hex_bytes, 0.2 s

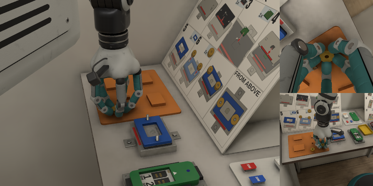R -56 404 643, 0 100 0, -28 0 96, 19, tips 0 -17 147, 17 -6 146, 11 15 146, -10 14 146, -16 -5 147. Camera 427, -1 50 87, 100 1 0

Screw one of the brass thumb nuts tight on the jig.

800800800800800800F8E8008177F17E08087EC7EC7E57EE80F7E57EE81A8087EB
